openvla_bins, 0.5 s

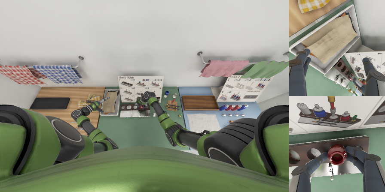R -29 103 979, 0 46 89, 100 0 0, 44, tips 0 -31 145, 12 30 147, -12 30 147. L -368 79 895, 32 -3 95, 53 -82 -21, 126, tips 0 75 145, 12 -74 147, -12 -74 147. Base. Head 0 63. Camera 959, 0 -46 -89

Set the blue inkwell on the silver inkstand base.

128 128 128 128 128 128 116 128 124 128 128 132 128 128 132 128 128 128 128 128 128 128 255 128 128 128 128 128 128 128 128 128 128 128 128 128 128
